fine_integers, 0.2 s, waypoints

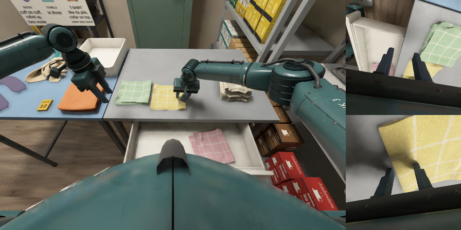R 615 -49 837, 31 11 -95, -2 99 10, 42. L 480 247 975, 0 -21 -98, 100 -1 0, 40. Base. Head 0 53. Camera 104 0 1346, 61 0 -79, 0 -100 0
61545,-4891,83728,-31,28254,1524,4166,47965,24733,97525,21185,21078,-2240,3962,0,0,0,2,9188

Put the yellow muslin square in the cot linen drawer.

61518,-4915,83477,-33,28263,1524,4170,47981,24738,97504,21185,21080,-2244,3962,7,0,1,-5,9184
